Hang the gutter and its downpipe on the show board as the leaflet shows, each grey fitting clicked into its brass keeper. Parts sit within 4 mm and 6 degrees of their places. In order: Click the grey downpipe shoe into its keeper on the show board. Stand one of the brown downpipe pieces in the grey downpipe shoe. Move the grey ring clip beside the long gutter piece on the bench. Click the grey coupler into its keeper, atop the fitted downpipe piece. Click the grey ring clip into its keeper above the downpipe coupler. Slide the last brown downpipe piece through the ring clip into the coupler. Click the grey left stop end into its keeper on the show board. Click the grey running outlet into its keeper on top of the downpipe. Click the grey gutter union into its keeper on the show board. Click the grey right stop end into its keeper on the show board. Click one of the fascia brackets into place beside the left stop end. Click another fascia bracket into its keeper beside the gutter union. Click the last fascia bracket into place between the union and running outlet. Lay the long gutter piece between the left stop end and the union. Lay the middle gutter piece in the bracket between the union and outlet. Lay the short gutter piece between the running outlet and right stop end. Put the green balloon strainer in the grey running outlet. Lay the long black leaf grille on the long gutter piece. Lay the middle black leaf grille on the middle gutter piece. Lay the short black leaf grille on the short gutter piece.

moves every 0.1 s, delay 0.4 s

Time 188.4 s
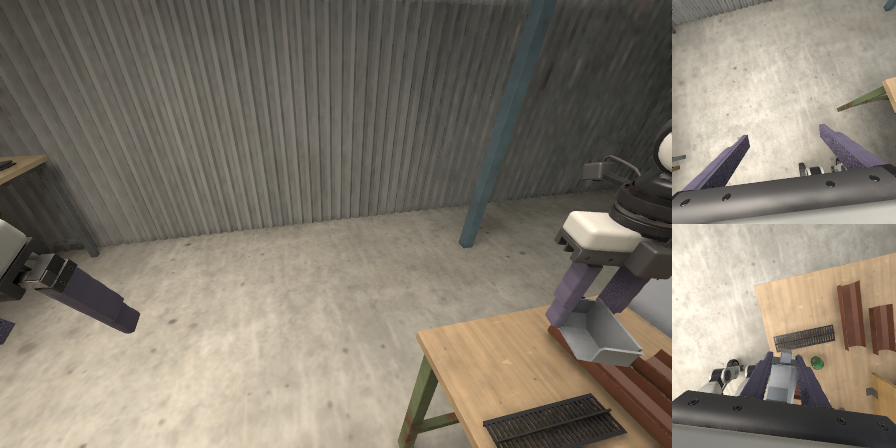C533 R587587314501600500599499486039e632544258 L422571298496594534599500511128e368518226

B431500500
B433500500
B435500499
L500500500 B439500499
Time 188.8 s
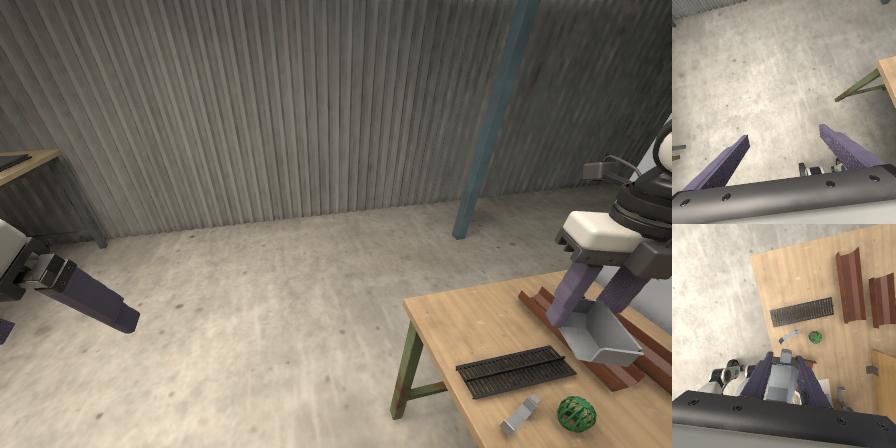C533 R587587314501600500599499486039e632544259 L422571298496594534599500511128e368519226

B443500500
B449500500
B455500500
B461500500
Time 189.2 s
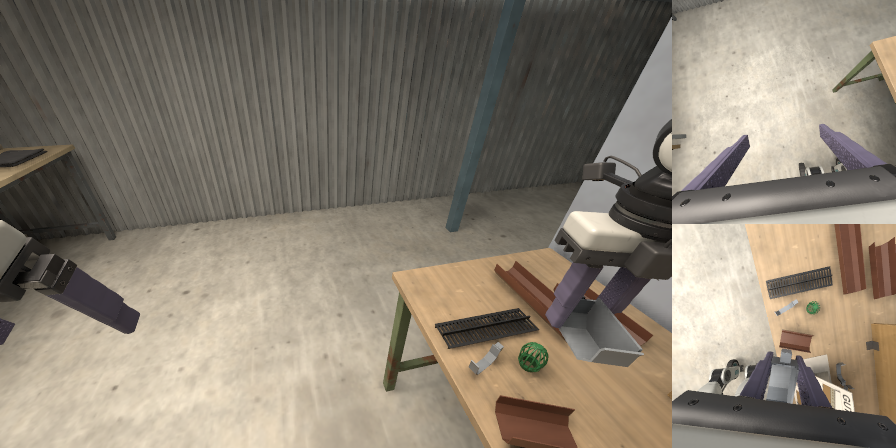C533 R587587314501600501599499486039e632544259 L422571298496594534599500511128e368519226

B468500500
B476500500
B484500500
hold
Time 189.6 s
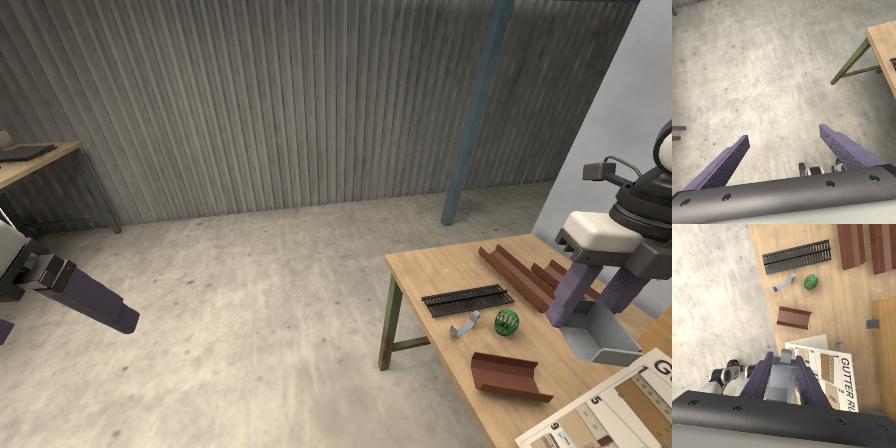C533 R587587314501600501599499486039e632544259 L422571298496594534599500511128e368519227

B500500497
B504500491
B508500482
B511500474
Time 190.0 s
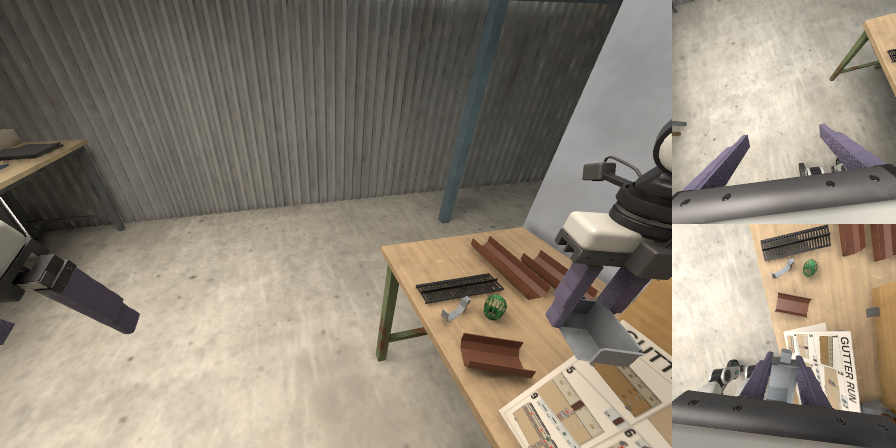C533 R587587314501600501599499486039e632544259 L422571298496594534599500511128e368519227

B514499466
R501500500 B517499458
L501500501 B521499451
B524499445
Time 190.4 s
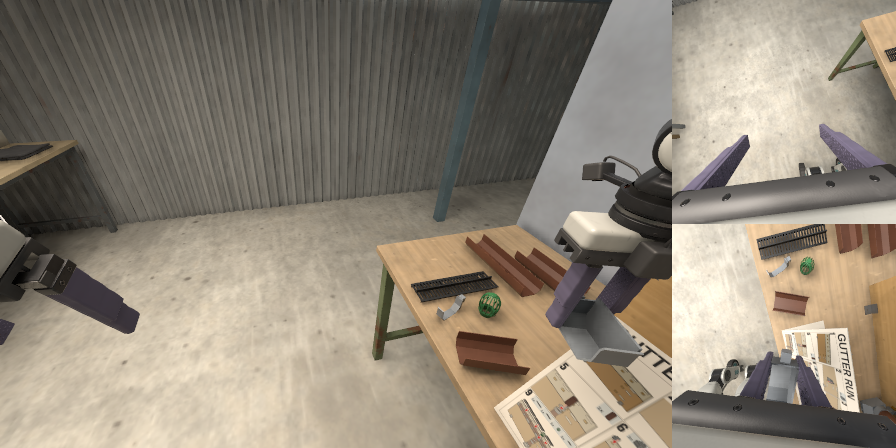C533 R587587314501600501599499486039e632544259 L422571298496594534599500511128e368519227

R500500500499501500500 B526499439
B528498433
B530498429
B532498426
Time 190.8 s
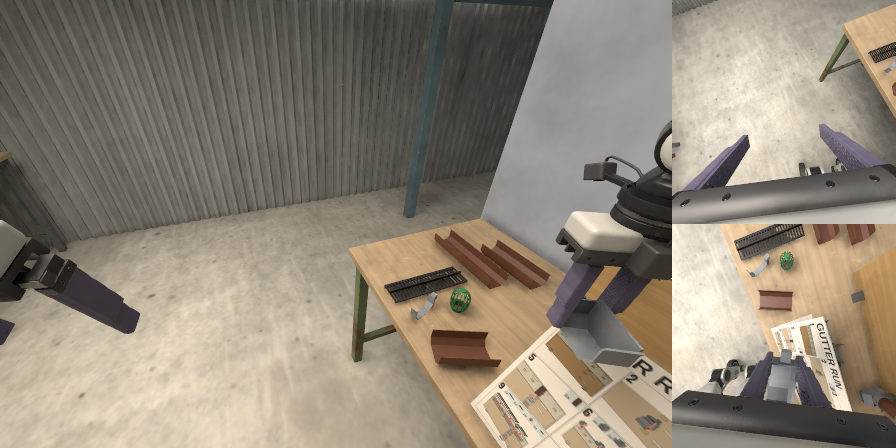C533 R588587314501600501599499486039e632544259 L422571298496594534599500511128e368519227

B533498423
B534497420
L501500500 B534497419
B534497419
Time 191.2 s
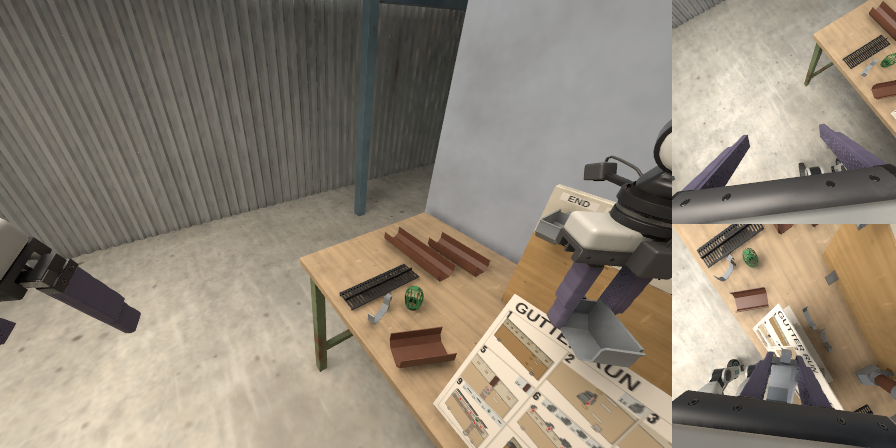C533 R588587314501600500599499485039e634544257 L422571298496594534599500511128e369518232

B534498420
B534498421
B533498424
R501500500 B531497427
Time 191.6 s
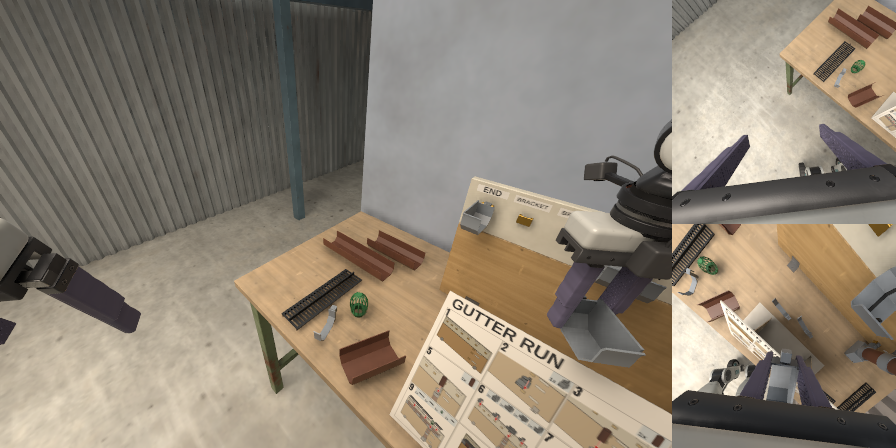C533 R588587314501600500599499485039e634544256 L422571298496594534599500511128e369518233

B529498431
B527498435
B525499441
B523499447
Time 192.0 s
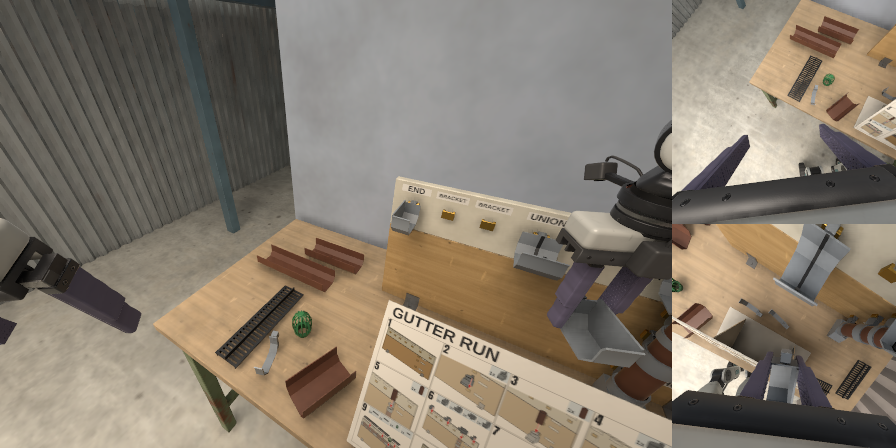C533 R588587313501600500599499485039e632544258 L422571298496594534599500511128e369518227

R499500500 B520499454
B517499461
L500499499 B513500469
L499499499 B509500477
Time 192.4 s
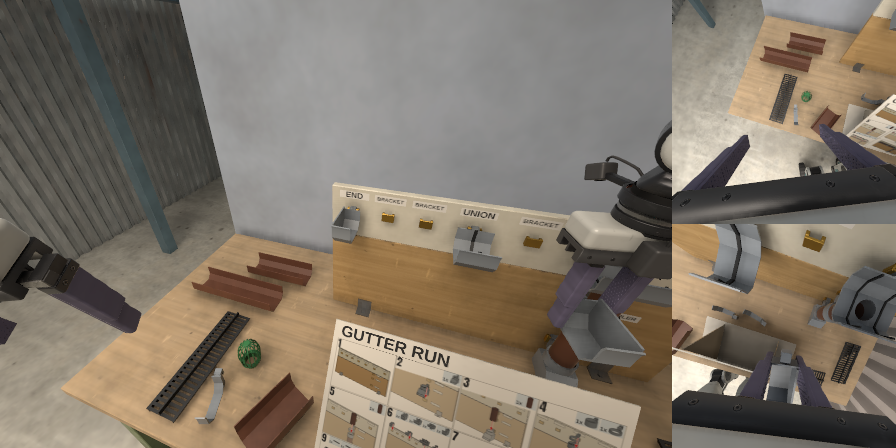C533 R588587314501600500599499485039e632544258 L422571298496594534599500511128e368518227

B506500485
R499499500 L499500499 B503500493
hold
hold
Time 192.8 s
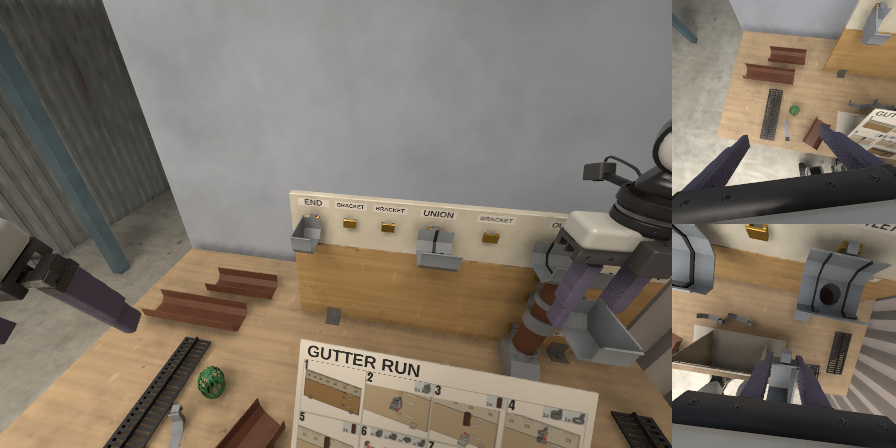C533 R587588314501600500599499485039e632544258 L422571298496594534599500511128e368518226

hold
hold
hold
R509493504
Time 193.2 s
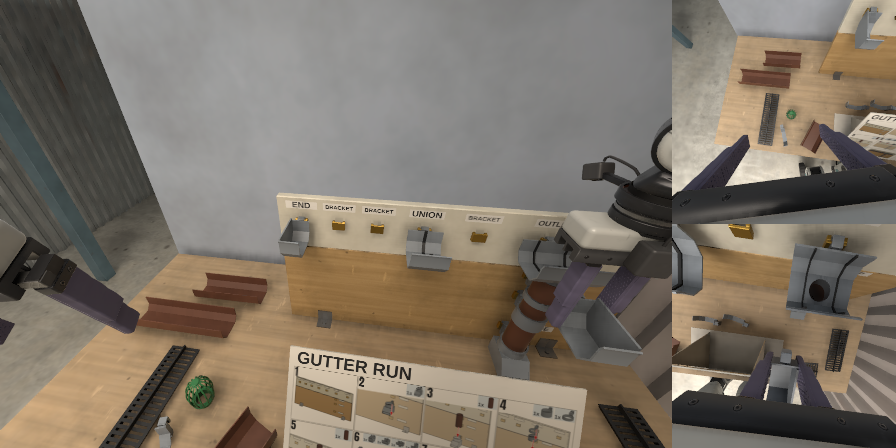C533 R587587314501600500599499485039e632544259 L422571298496594534599500511128e368519226

R520484508
R530477512
R538473516e500491501 Le500500500
R544475519e500484500 Le500500500
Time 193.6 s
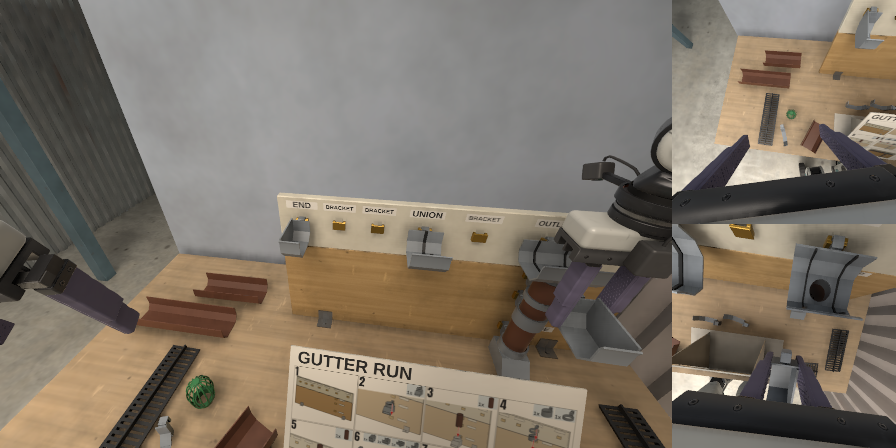C533 R588587314501600500599499485039e632545259 L422571298496594534599500511128e368519226

R547479520501499499500e499482500
R549485520e498487502
R551492521e496490507
R551500522
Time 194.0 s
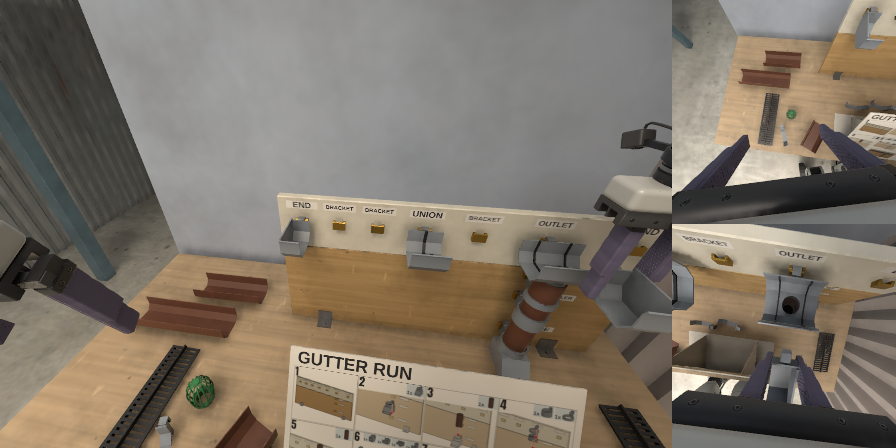C533 R600578319500600500599500485039e632542259 L422571298496594534599500511128e368519226

R550507523501499499500
R543514522
R533518521
R520520519
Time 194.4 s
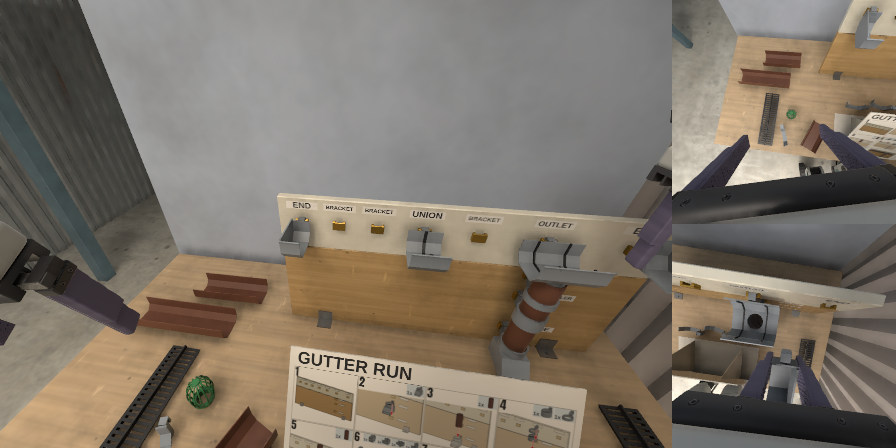C533 R624572329499600500599501486039e631536261 L422571298496594534599500511128e368519226

R510519517
R504514512
R501508507
R501503503
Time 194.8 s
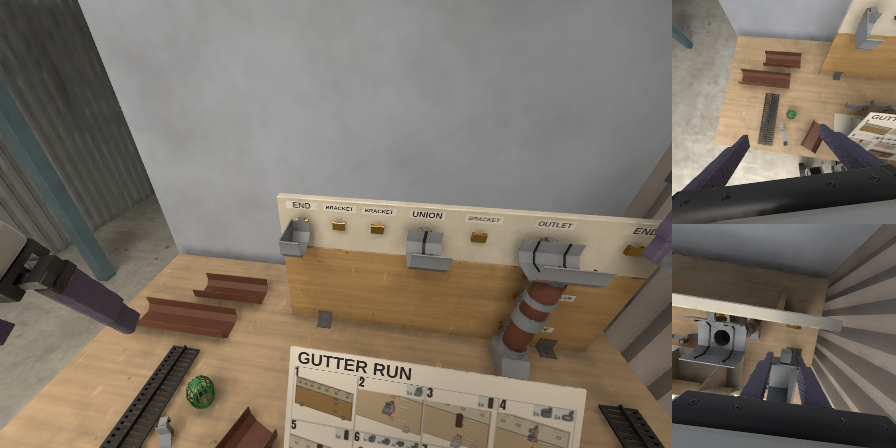C533 R640578338499600500599501486039e627535268 L422571298496594534599500511128e368519226

R500501502
hold
hold
hold
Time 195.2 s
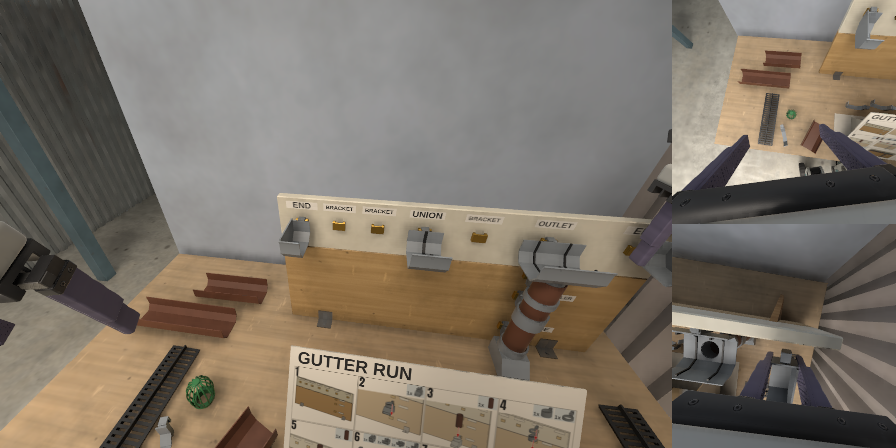C533 R642583343500600500599500487039e624536272 L422571298496594534599500511128e368519226

R501501506500500501500
R502503511
R502504509
R501505505
R501507502
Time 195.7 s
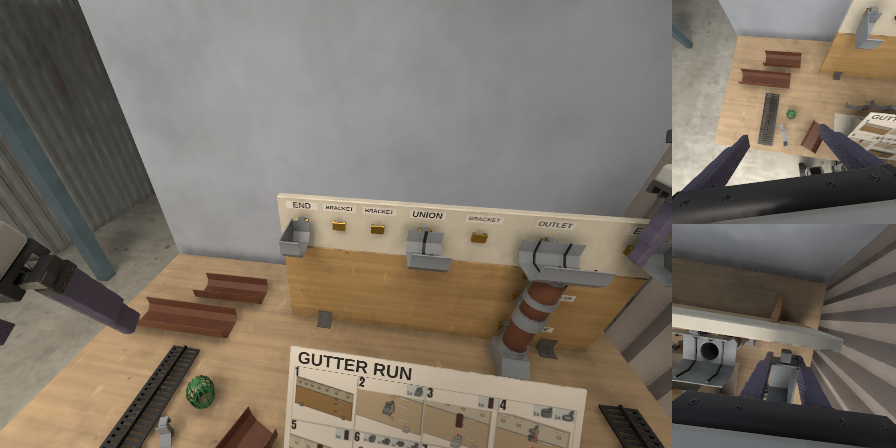C533 R642583343500600501599500487039e624536272 L422571298496594534599500511128e368519226

R500508501
R500510501
R500510501
R500508500
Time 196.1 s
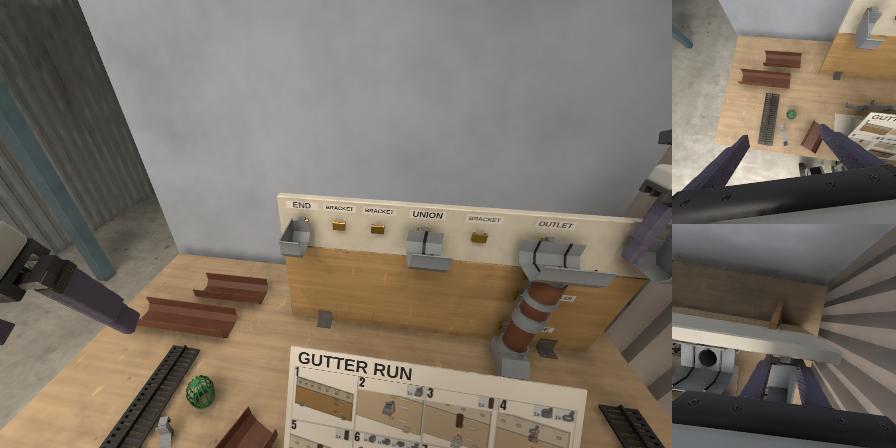C533 R643585347499600500599501487039e621536277 L422571298496594534599500511128e368519226

R500507500
R500504500
hold
hold
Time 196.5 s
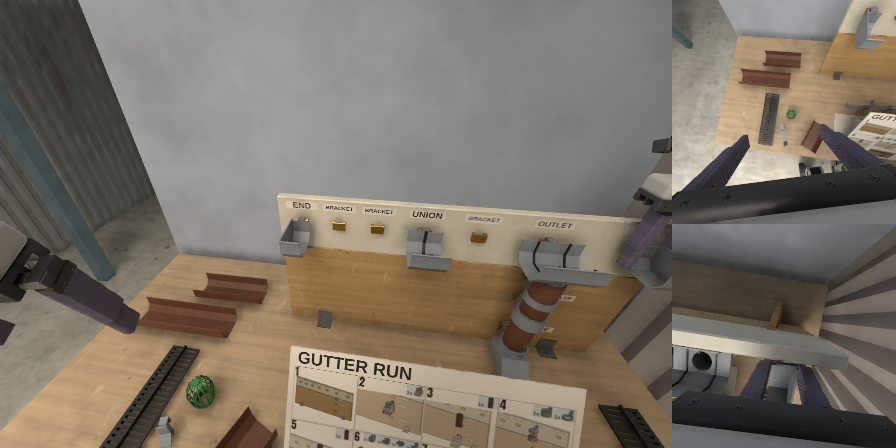C533 R643589347499600501599501487039e622538276 L422571298496594534599500511128e368519226

R500502500500500500512
hold
hold
hold
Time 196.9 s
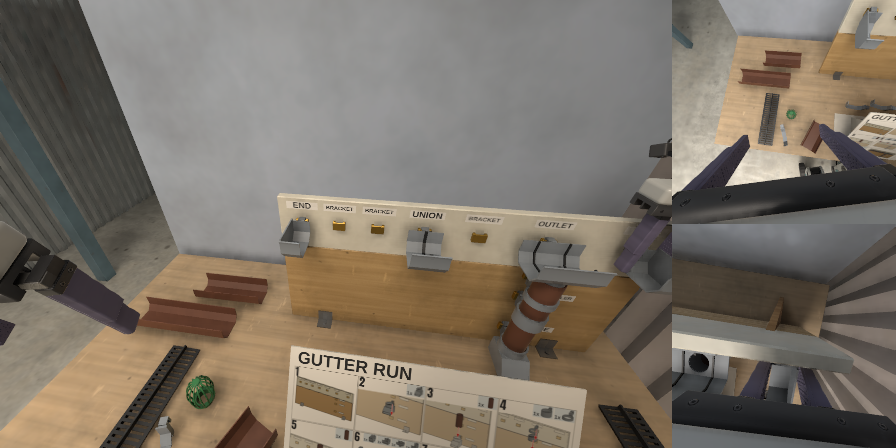C533 R643591347500600500599501487039e622538276 L422571298496594534599500511128e368519226

hold
hold
R499497494
R498494485
R505495482
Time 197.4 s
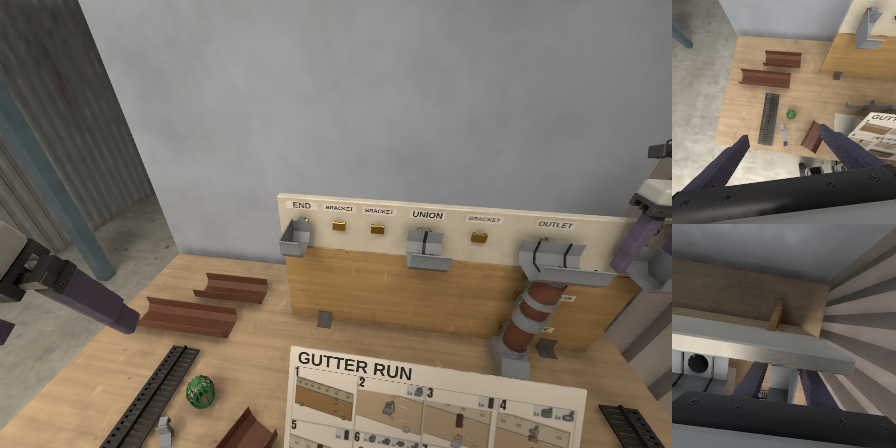C533 R643591347500600500599500487051e622539276 L422571298496594534599500511128e368519226

R518497487
R520501495
R511505499
R502508500e501498499
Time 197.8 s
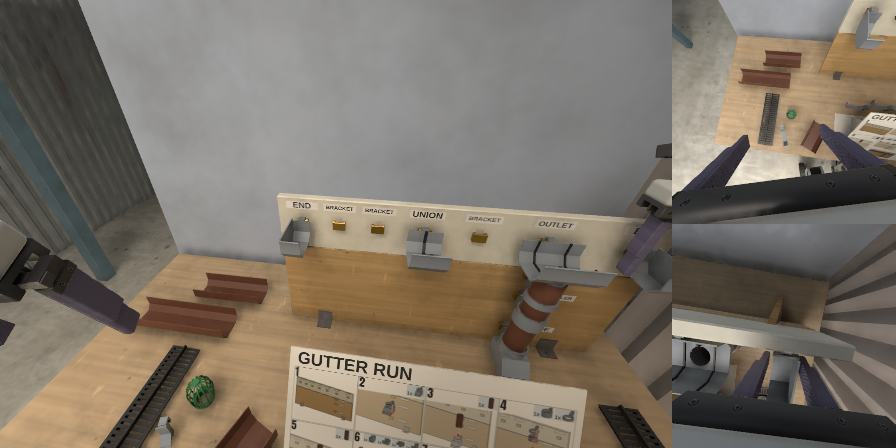C533 R643590343500600501599500487051e625539272 L422571298496594534599500511128e368519226

R500510500
R500512500
R500516500
R501518500
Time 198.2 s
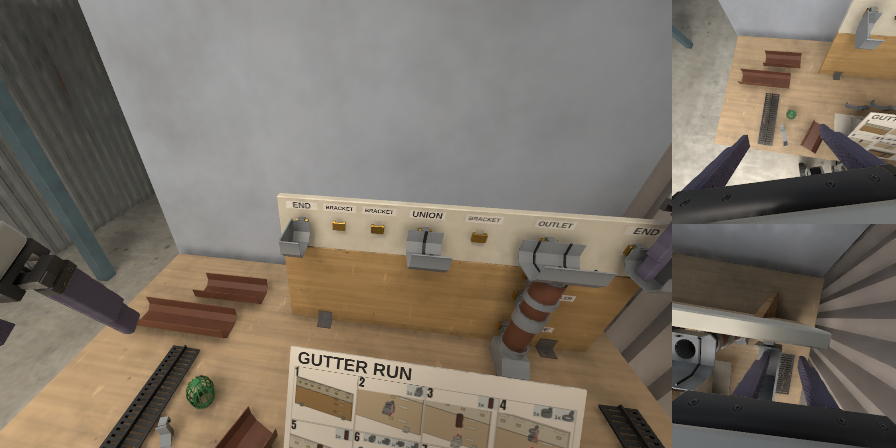C533 R649591340499600500599501487051e626539270 L422571298496594534599500511128e368519226

R501518500
hold
R501518500
hold
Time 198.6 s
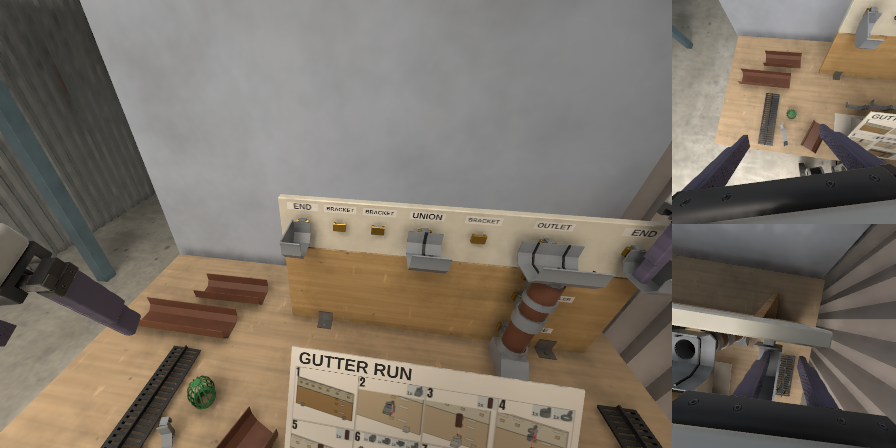C533 R649592341498600502599502486051e627539270 L422572298496594534599500511128e369519227

R501519500
R501522500
R501522500
R500522500
hold
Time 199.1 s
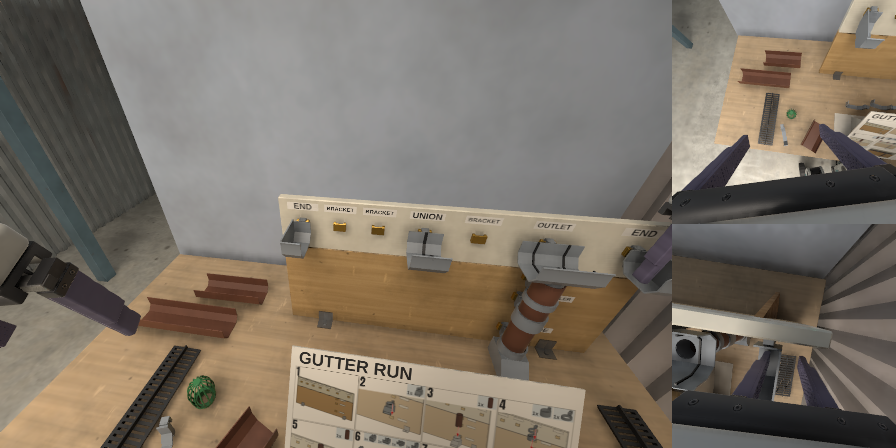C533 R649592341497600502599503486051e627539271 L422572298497594534599499511128e369519227

hold
R500497500499500499500 L501513502499500500460
R498473499500500500500 L500528502498499500460
R490452496502499500500 L497541500497499500460
R478448491503498499500 L495550497497499500500
R465464489504497499500 L496555497497499499460
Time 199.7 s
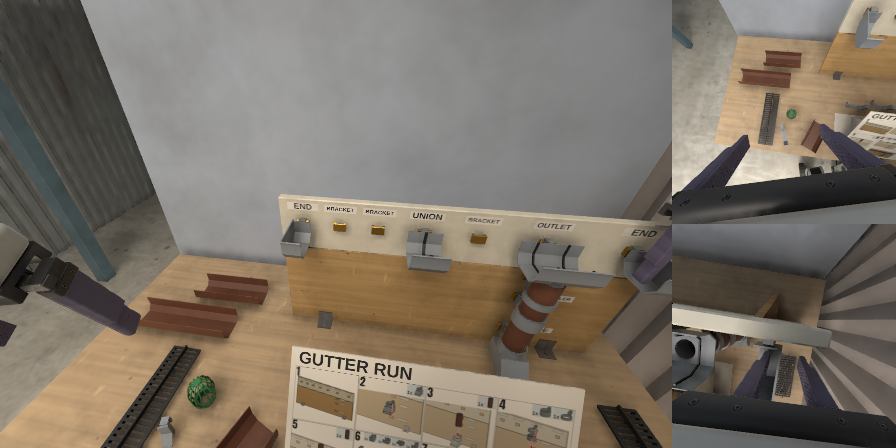C533 R649592341497600503599503486050e627539271 L422571298497594534599499511128e369519227

R454481487505497500500 L496556498497498499460
R446492484505496500500 L496556498497498500471e498523508
R441497482505495500500e511506474 L496557498497498500500
R440500483506495501500e508502479 L495558499497499499500e501521512
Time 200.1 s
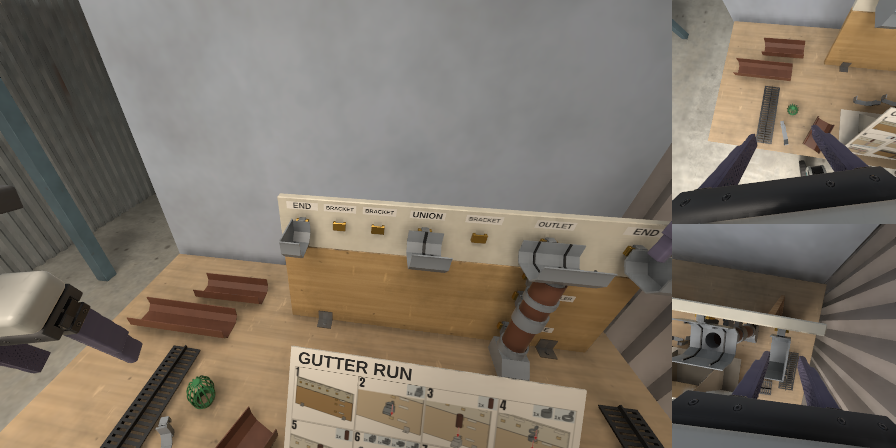C533 R644575339497600505599504488051e627535268 L420588298496595530599500513090e367525228

R439501483506495501500 L496557499497499499500e501520512
R439502483505495501500 L496553499497499500500e503520515
R440501483505495501500 L497547501498499500500e503518515
R440501483505495501500 L498539503
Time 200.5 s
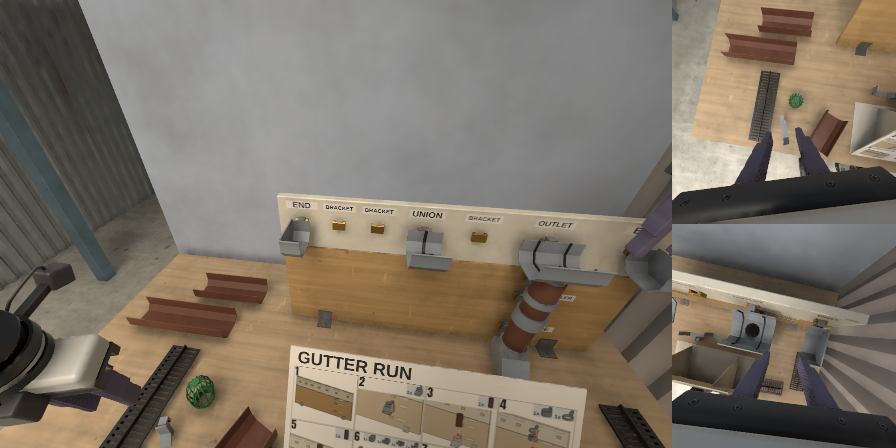C533 R622569332498599513600502494051e633537257 L419613297496597525599500516042e366533232

R440501483506495501500 L499530503
R443501484505496501500 L499520503
R448501486505496500500 L499511503
R457501488504496500500 L500505501
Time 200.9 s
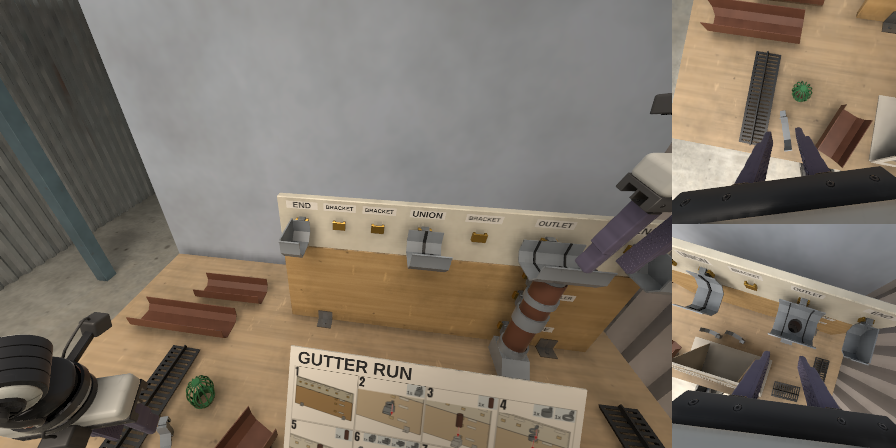C533 R596570324498597522600502502051e634538253 L417637297496598520599501517042e367541238

R467500491503497501500 L500502501
R477500494
R486500496501499500500 L500500500
R493500498
